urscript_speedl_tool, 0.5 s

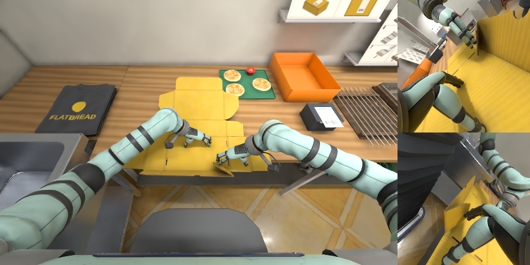R 126 549 239, 6 100 -1, -99 6 11, 81, tips 13 -11 103, 17 88 105, 4 90 105. L -5 594 342, 4 100 1, -100 4 -7, 81, tips 13 13 102, 18 -89 104, 4 -90 105. Base. Head 0 52. Camera 1427, 0 82 57, 100 0 0

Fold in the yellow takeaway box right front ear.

speedl(in_tool([-0.018, -0.019, -0.020, -0.04, 0.00, 0.02]), a=5) # right
rq_move(0) # right
set_thumb([0.000, 0.000, 0.000]) # right
set_index([0.001, 0.003, -0.001]) # right
set_middle([0.000, 0.000, 0.000]) # right
speedl(in_tool([0.000, 0.000, 0.000, 0.00, 0.00, 0.00]), a=5) # left
rq_move(21) # left
set_thumb([-0.002, -0.001, 0.000]) # left
set_index([0.000, 0.000, 0.000]) # left
set_middle([0.000, 0.000, 0.000]) # left
set_base([0.000, 0.000, 0.000])
set_head([0.00, 0.00])
